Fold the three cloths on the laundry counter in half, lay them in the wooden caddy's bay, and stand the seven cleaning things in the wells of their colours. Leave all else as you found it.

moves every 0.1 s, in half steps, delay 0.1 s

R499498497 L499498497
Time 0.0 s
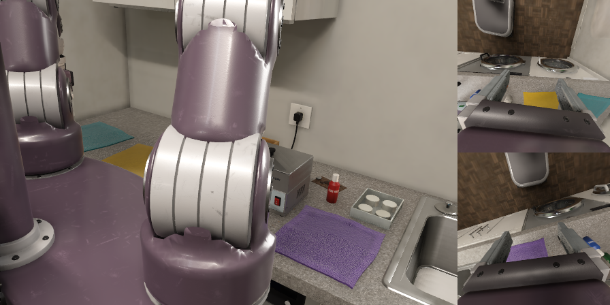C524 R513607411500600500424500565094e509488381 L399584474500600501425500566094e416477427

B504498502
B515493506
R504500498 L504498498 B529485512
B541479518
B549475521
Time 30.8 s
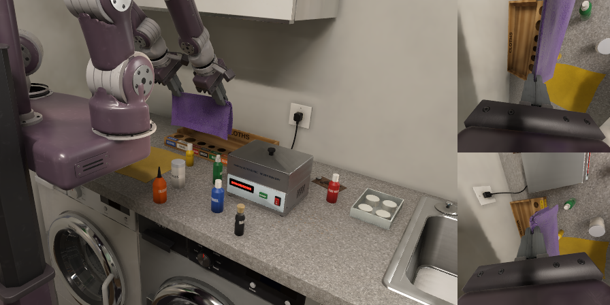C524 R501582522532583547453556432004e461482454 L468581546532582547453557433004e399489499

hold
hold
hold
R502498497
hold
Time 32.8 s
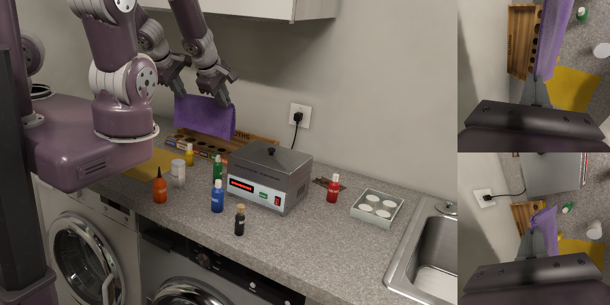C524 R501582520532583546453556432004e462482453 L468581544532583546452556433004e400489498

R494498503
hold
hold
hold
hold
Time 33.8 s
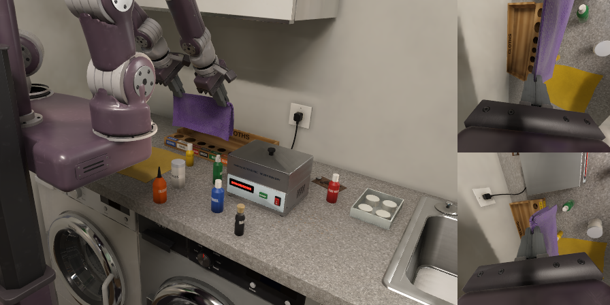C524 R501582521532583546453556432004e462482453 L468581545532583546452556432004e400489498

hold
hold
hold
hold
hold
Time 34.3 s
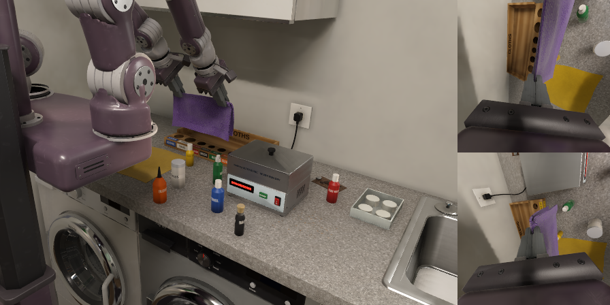C524 R501582521532583546453556432004e462482453 L468581545532583546452556432004e400489498

hold
R501496505 L500498504
R502498513 L502498513503500499500
R505498524501500498500 L505498524504500498500
R507498532 L506500534
R509500540504500498500 L509500540
R511500545 L512500544504500498500
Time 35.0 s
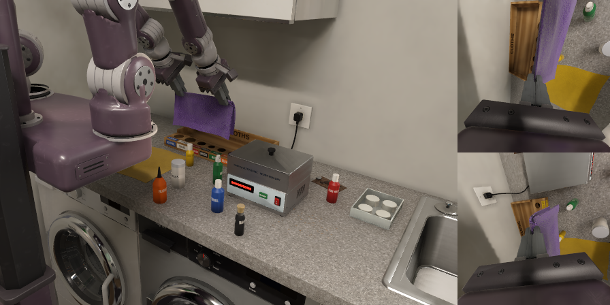C524 R502582526532583546453556432004e464483459 L469582550533582547453557433004e402490501

R513502546504500498500 L511502545
R513502546 L511502545504498498500
R514502545504500498500 L513502546504498498500
R512504544 L513504546504500498500
R512504544504500498500 L513504546504500498500e512522523
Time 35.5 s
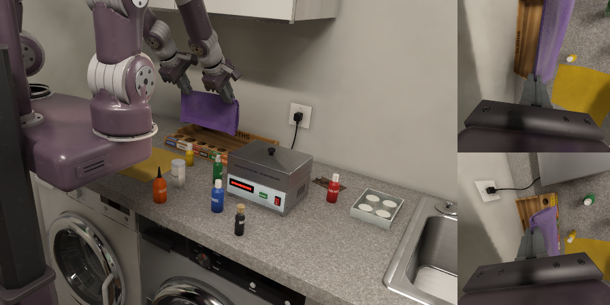C524 R506584538533581548454558433004e467486469 L473583563534581549454559434004e407493508

R513504546 L513504546504500498500e510528522
R514506547505498496500 L513506546506500497500e512528523
R515506550506500494500 L513508546506500497500
R515510550 L514512547506500497500
R515512550506500497500 L515512550505500496500
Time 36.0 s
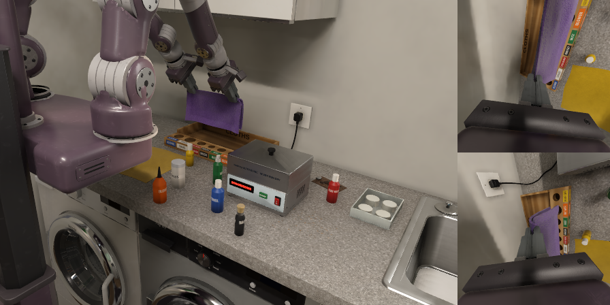C524 R510587551535579550456561434004e471492478 L477586575535579551455562436004e411499514

R515518550506500497500 L514518552505500496500
R515520550507500495500 L515520550507500495500
R515520550 L515520550507500495500e511550525
R516520548506500497500e508522523 L514522547506500497500e513550526
R516520548507500495500e509518521 L515522546506500497500e515546530
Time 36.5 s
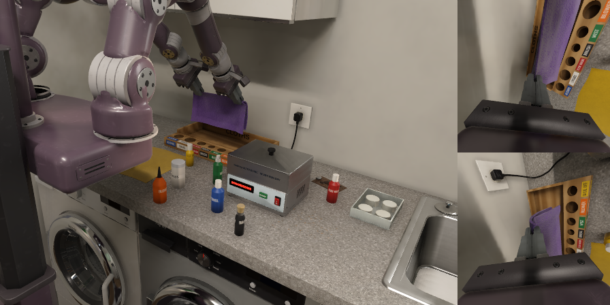C524 R515593564537577553457564437004e474502488 L481592589537576554457566438004e415509522

R517522547 L518522545505500496500e516544528
R516522544505500496500 L519520543506500494500e516542528
R518520540506500497500 L518520540507500495500e516542525
R518518538507500495500e509530512 L516520537506500497500e514544524
R518516538 L519516536506500497500
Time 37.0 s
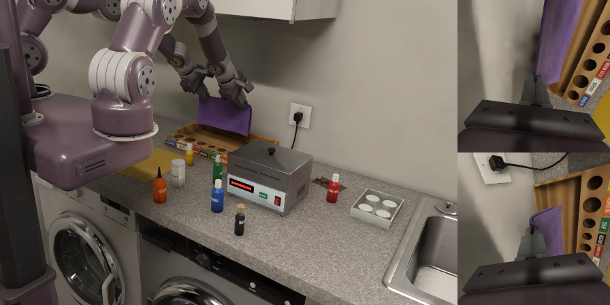C524 R519599576539574556459568439004e477511496 L486598600539572557459569441004e420519529

R518518538505500496500 L519516536505500496500
R519522536506500497500 L517520535505500496500
R519518536507500495500 L519518536507500495500
R517518535 L518518533507500495500
R516518532505498496500 L519518532
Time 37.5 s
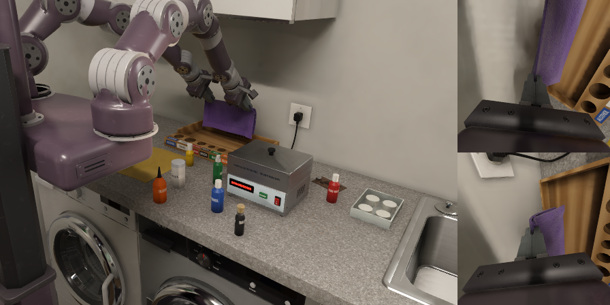C524 R524605586541570558461571442004e480521502 L491604610541569560460572443004e423530534

R517518531506498497500 L519520532505500496500
R520518530507500495500 L517520531507500495500
R518518529 L518518529507500495500
R516518525505500496500 L516516525
R514514520506500497500 L514514520504500498500
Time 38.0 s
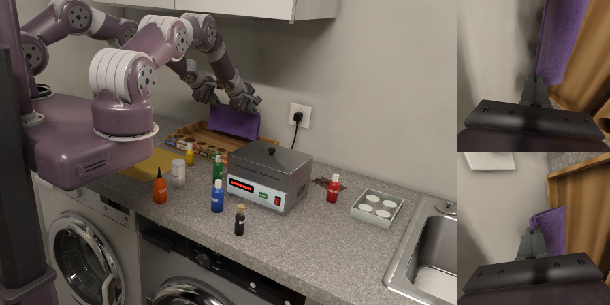C524 R529611594542567561463574444004e482532506 L496610618543566562463576446004e427540539

R512510516 L511510513505500496500
R507506508504500498500 L507506508
R502502501 L503502502
hold
hold
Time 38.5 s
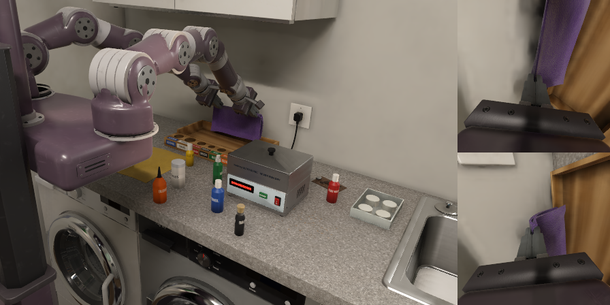C524 R531613597543565563464576446004e483538507 L498612622544564563464577447004e428545540

hold
hold
hold
R500496496
hold
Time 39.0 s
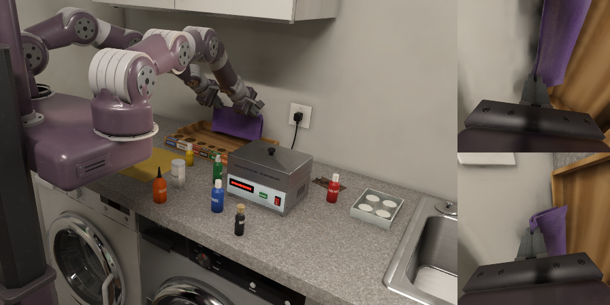C524 R531613597543565562464576446004e483537507 L498612622544564563464577447004e428545540

hold
hold
hold
hold
hold
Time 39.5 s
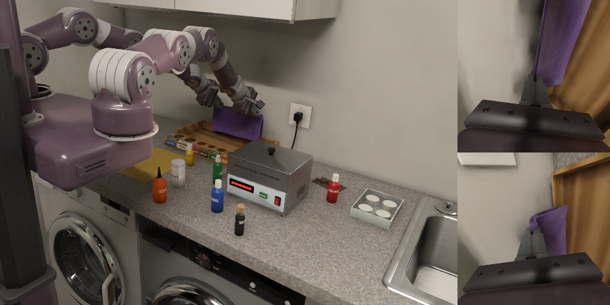C524 R532613597543565563464576446004e483537507 L498612622544564563464577447004e428545540

hold
hold
R499502497 L499500497
R501506498 L500504500
R500510500 L499508502
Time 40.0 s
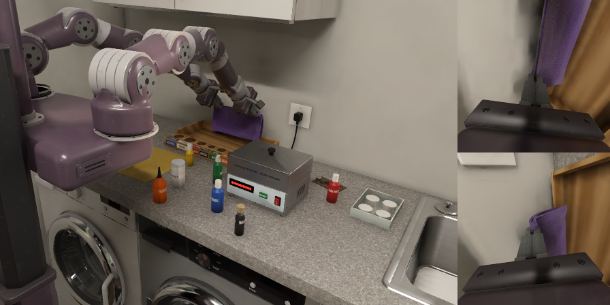C524 R532614597543565562464576446004e483538507 L499613622544564563464577447004e428546541

R500512500 L499512502
R498514499 L500512500
R498512496 L498512496
R495510493 L493510492502500501500
R491508488500500500500 L489508487
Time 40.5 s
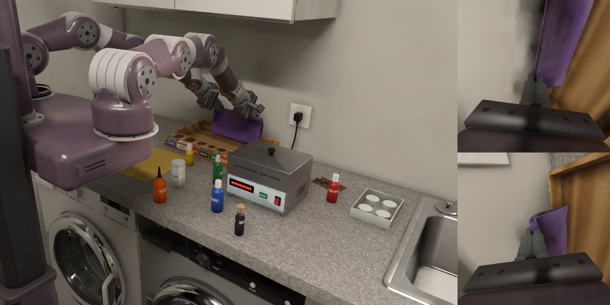C524 R532617598543565563464576446004e483542508 L499616622544564563464577447004e428549541

R488504481 L488504481500500500500
R485504478499500502500 L485504478
R481504473 L481506473499500502500
R480504470 L479506472499500502500
R482504471498500499500 L481506473497500501500
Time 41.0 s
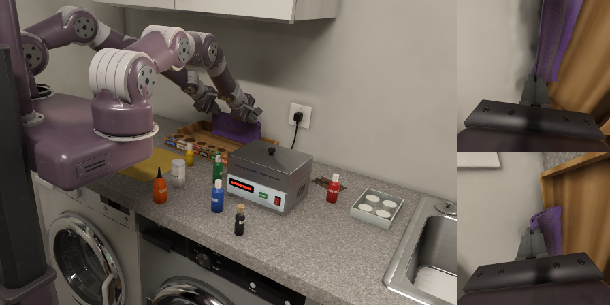C524 R529620593542566562463575445004e481540505 L495619617543565563463576447004e425549537

R483506474497500501500 L482506476497500501500
R483510477 L483506477
R485510478499500502500 L484508479499500502500
R487510479497500501500 L484512479499500502500
R487510479 L484512479499500502500
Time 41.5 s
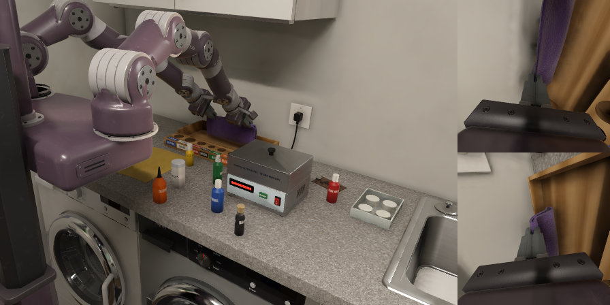C524 R524622587542568560462573443004e479539502 L491621611542567561462574445004e422548534

R487514479497500501500 L486512480497500501500
R488512481499500502500 L488512481496500502500
R488514481497500501500 L488514481
R489514482497500501500 L488514481499500502500
R489516482496500502500 L488514484497500501500
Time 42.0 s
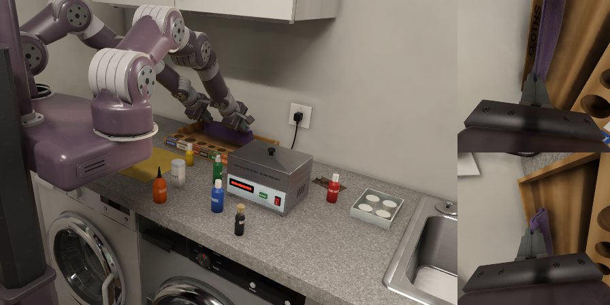C524 R522626583541570559461572442004e478540500 L488625607541569560460573444004e420549531

R490516485 L488516484496500502500
R490516485499500502500 L488516484
R490516485499500502500 L490516485499500502500
R492516486496500502500 L492516486496500502500
R492516486 L491516488
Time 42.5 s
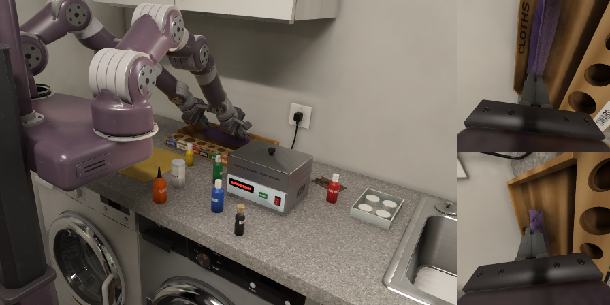C524 R519631580539572557460570440004e477542499 L486630604540571558459571442004e420551530

R494518487497500501500 L491518488496500502500
R493518489497500501500 L491520488
R493518489496500502500 L494516490
R494516490 L493514492499500502500
R495512493499500502500 L495512493
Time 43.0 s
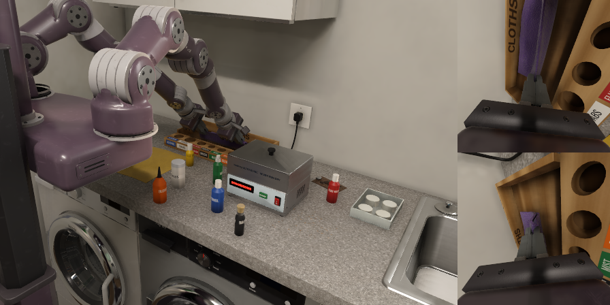C524 R518636577538574555459567438004e477544499 L484634602539573557458569441004e419553530

R497508494 L496508495497500501500
L498502496
hold
hold
hold
R495502493 L495502493
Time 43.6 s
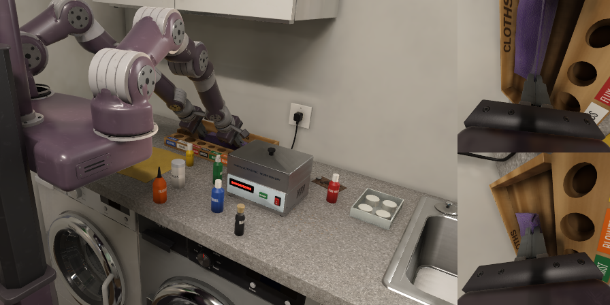C524 R517638577538574555459567438004e477546499 L484636601539574556458568440004e419553530

R490506485497500501500 L492506486
R488506484 L488506484499498502500
R488504484 L488504484
R493502489 L491504488
Re501500503
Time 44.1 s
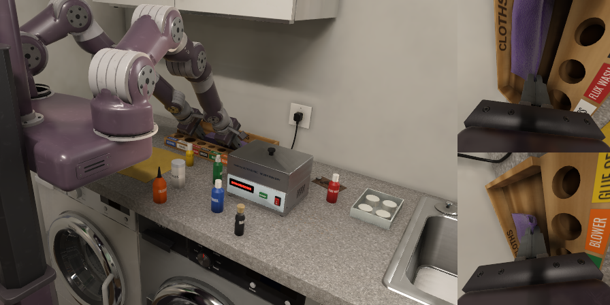C524 R515639574538575554458566438004e476546497 L482638598538574556458567439004e418555527

hold
hold
hold
hold
R499498497500500500510 L498496499500500500510
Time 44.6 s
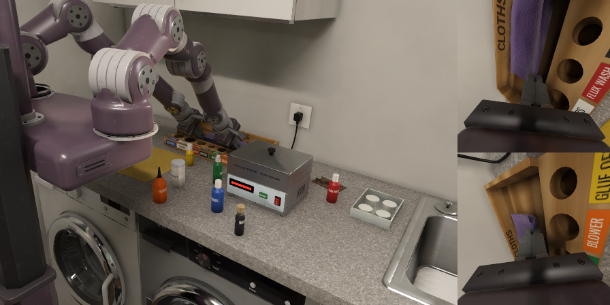C524 R515639574538575554458566437004e476546498 L482638598538574556458567439004e418555527

R500496500 L500496500
L502496501
R498494499503500499504 L501496498501502498504
R498494496 L498494496
R498490496 L496492495
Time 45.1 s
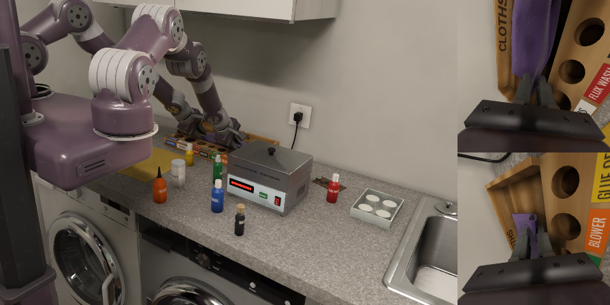C524 R515639574538575555458567438018e476546497 L482638599539574555458568440018e417554528

R497488494 L495488493
R493488489500500500504 L493486489500500500504
R490484485 L490482485
R488478481 L488480481
R487474479 L487476479
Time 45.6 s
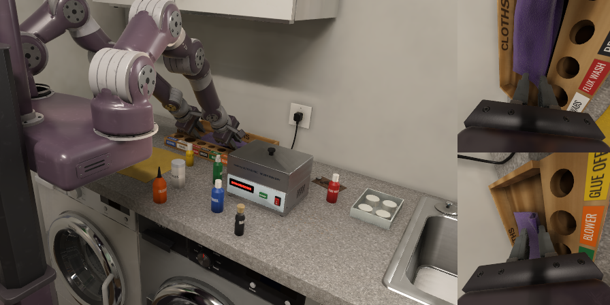C524 R513635571538574555458567438022e474542495 L480634595539574556458568440022e415551525

R485472478499500502505 L485472478499500502505
R483472477496500502500 L482472478496500502500
R482472478493500505503 L482472478493500505503
R481472477490500506500 L480470479492500507500
R480468479489500507503 L481468480491500508503
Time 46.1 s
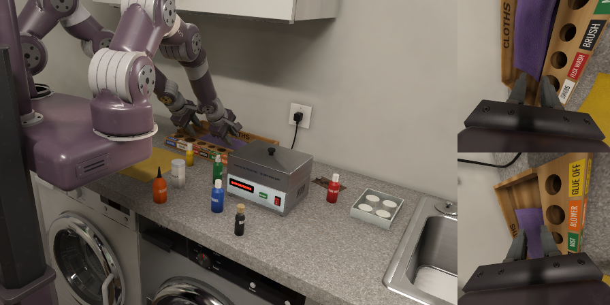C524 R509628566535578551456562435033e473531493 L476626590536577552455563437033e413540523

R480466479489500507500 L480466479489500507500
R480462479490500506503 L478462478489500507504
R476462477490500506500 L475460479489500507500
R475458479489500507504 L474458478489498507503
R474456478489500507500 L474454478490498506500
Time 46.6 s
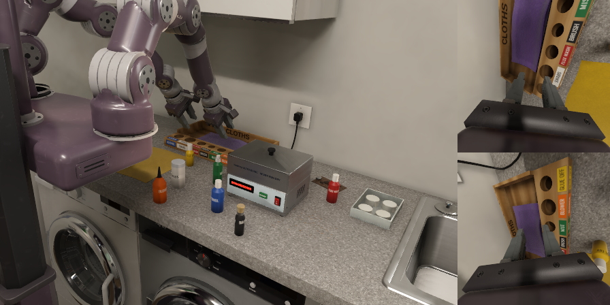C524 R504619562531584545453554430040e472515495 L470618586532583545452555432040e414523524

R475458479490500506500 L474456481492500507500
R484474484494500503500 L485472487
R493490492 L494488494496500502500
R498500496499500502500 L499498497
hold
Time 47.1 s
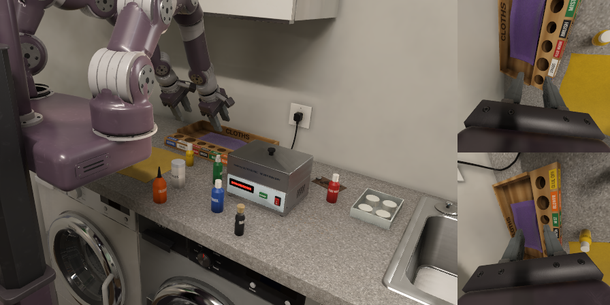C524 R500613559528587541452550428040e471507496 L467612584529586542451551429040e413514525

hold
R490498494497500501500 L488498493499500502500
R478498490496500502500 L474498490496500502500
R462500485494498503500 L458498485494498503500
R453502482492498507503e490496506 L447500483492496507503e490470510
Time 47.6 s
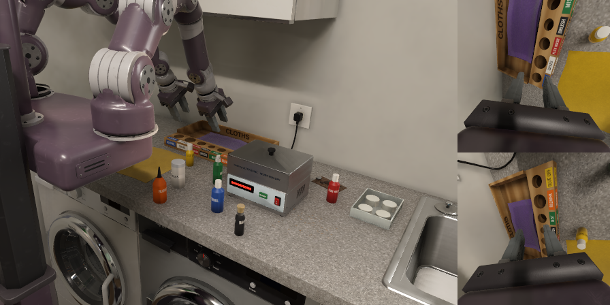C524 R497613558527588539451547426040e470505497 L463612582527588540450548428040e412511525

R443504479489498507500 L438502480489496507500
R437504478486496508503 L432504477486498508500
R437508473485496510500 L429506475486496508500
R441508475485496510500 L432506477488496509503
R442510476486496508500 L437506478488496509500
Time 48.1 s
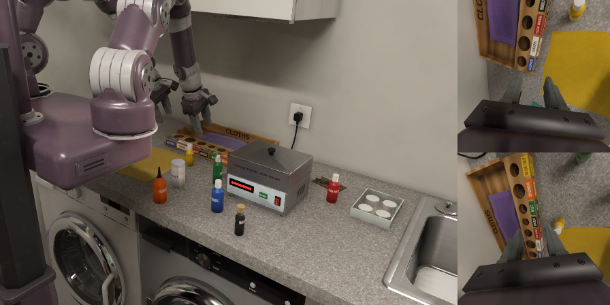C524 R480614553519594528450534420044e463501499 L444613577519593530450536421046e408503528

R444510477486496508504 L440508477485496510500
R446510478485496510500 L444508477485496510500
R449510480487496511500 L447508479486496508504
R453510482487496511500 L451508481486496508500
R456510484487496511500 L455510481488496509500
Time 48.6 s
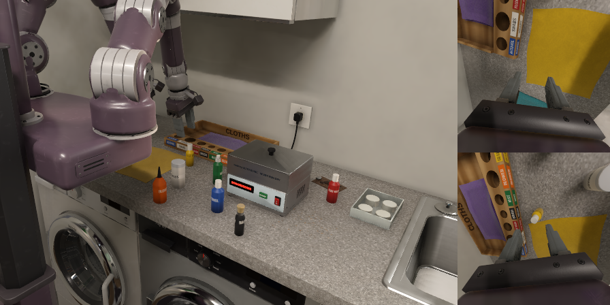C524 R469617549512598518451521415048e458502501 L431616573512597519450523416050e405499532

R461514484488498509500 L458514481489498507500
R465518485490498506500 L461516484490498506500
R466524487491498504500 L463522484492498507500
R468530488493498505500 L465528485492498507500
R470536488493498505500 L467536486493498505500
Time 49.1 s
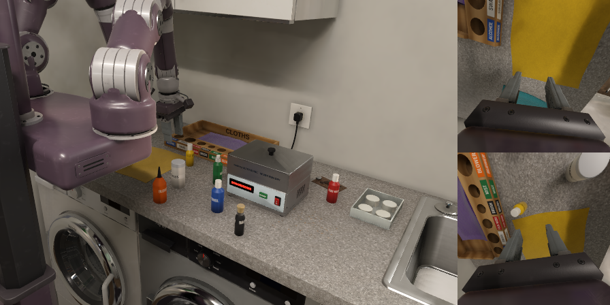C524 R459623546506599509452511413048e454506504 L421621569506599511451512414050e402501536

R472540489493498505500 L470542488493498505500
R474546490492498507500 L473546487493498505500
R475550491492498507500 L476548486491498504500
R480546491493498505500 L479544488494498503500
R484542491495498504500 L484540491495498504500
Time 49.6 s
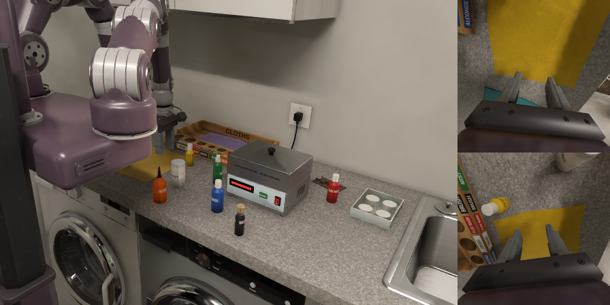C524 R453635544502600501453502412048e452517509 L414634566502600503452504412050e402511543

R490530494496498502500 L489530491496498502500
R494522494 L493522492496498502500
hold
R499502497
L501498498
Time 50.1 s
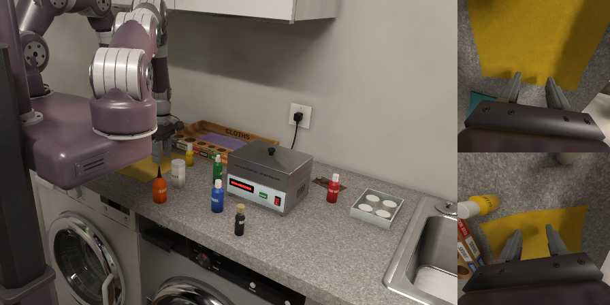C524 R451640543501600499454499411048e451521510 L412639565500600501453501412050e402515545

hold
hold
hold
R501498498
R503498499 L502498497
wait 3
R502510497499500502500 L501510498
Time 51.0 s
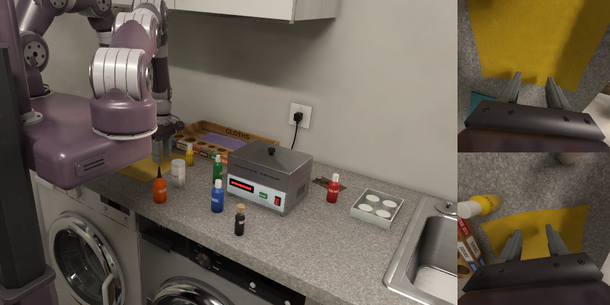C524 R451640544501600499454500411048e451522511 L413639566500600501453501412050e402515545

R502522497 L501522498
R502528497 L501528498
R504524498502500501500 L501526498
R502516497 L499516497
hold
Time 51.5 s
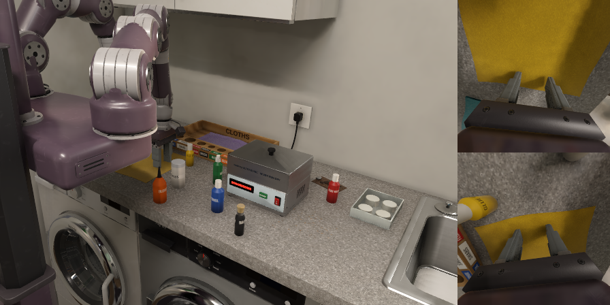C524 R452646543500600499454499411048e452527512 L413645566500600501453501412050e403521547

hold
hold
hold
R502500497 L501500498
R502502497 L501502498
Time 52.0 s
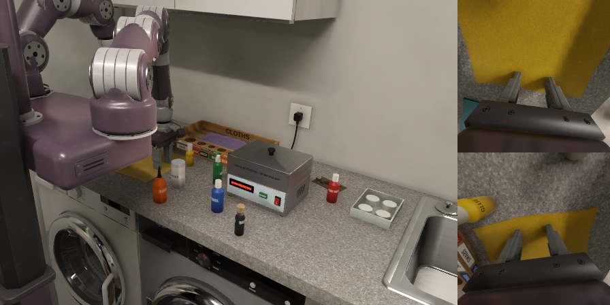C524 R452646544500600499454499411048e452527512 L412646566500600501453501412050e403521547

R502504497 L502504497
R499504497
R499504497 L499502497
R499504497 L499504497
R500506496 L499504497
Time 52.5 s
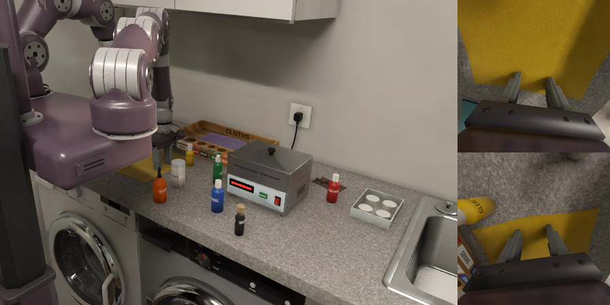C524 R452647544500600499454499411048e452528512 L412647566500600501453501412050e403522547

L501504498
R500504496
hold
hold
R500504496499500502494 L501504498500500500492
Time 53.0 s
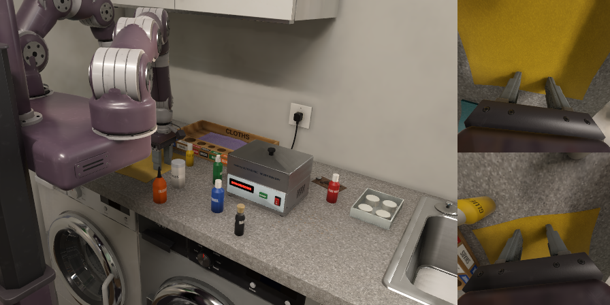C524 R452647544500600500454500411048e452528512 L412647566500600501453501412050e404523547

L501502498
hold
R500504496 L501502498498500499503
R500504496497500501496 L501502498498498499496
hold
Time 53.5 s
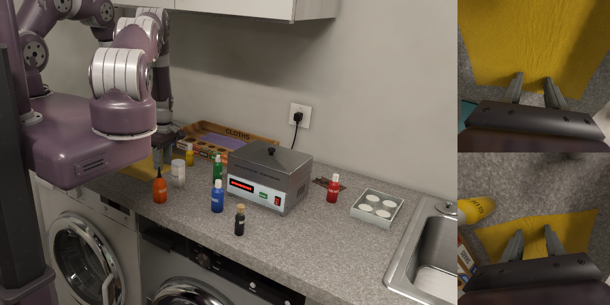C524 R452647544500600499454499411039e452528512 L413647566500600500453500412043e403523547

hold
L499502497500500500500
R500504496500500500494 L499504497500500500495
hold
L500502496500500500500
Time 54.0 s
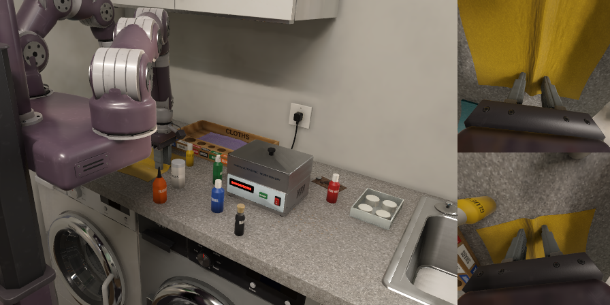C524 R452647544500600500454500411033e452528512 L413647566500600501454501411034e403523547

hold
R499504495499500502496 L499502497500500500495
hold
hold
L499504497
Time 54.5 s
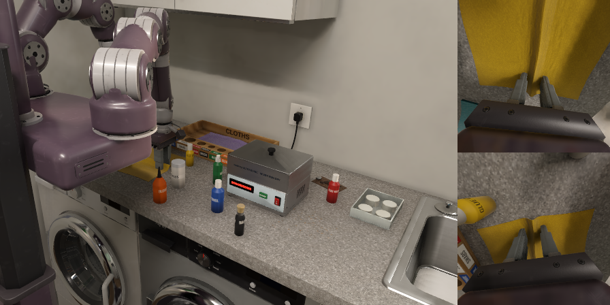C524 R452647544500600500454500411029e452528512 L413647566500600501454501411029e403522547

R500504496497500501494 L501504498500500500495
hold
L499502497
hold
R500504496500500500495 L501502498500500500494
